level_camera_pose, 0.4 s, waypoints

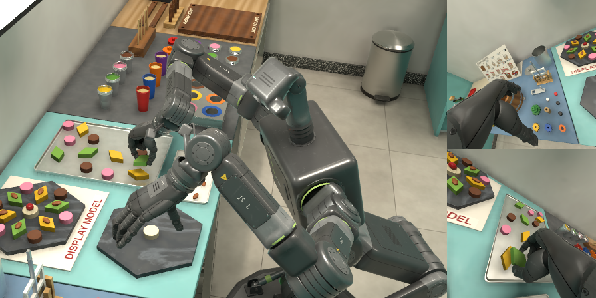R -154 1071 1374, 0 100 0, -88 0 48, 17, tips 15 22 124, 15 66 125, 6 44 69, -9 41 61, -22 40 55. L -82 839 851, 0 100 0, 97 0 26, 96, tips 15 12 123, 21 -106 124, 4 -106 125, -13 -107 122, -28 -104 102. Base. Camera 1139, 4 60 80, 100 -7 0
R462768593500600500412500548017t500500500i500500500m500500500r500500500l500500500 L479710463500600500597500526096t500500500i500500500m500500500r500500500l500500500 B500500500

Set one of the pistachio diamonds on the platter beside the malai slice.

R478767560500600500417500555002t500504499i501496499 L480710462500600500597500526096
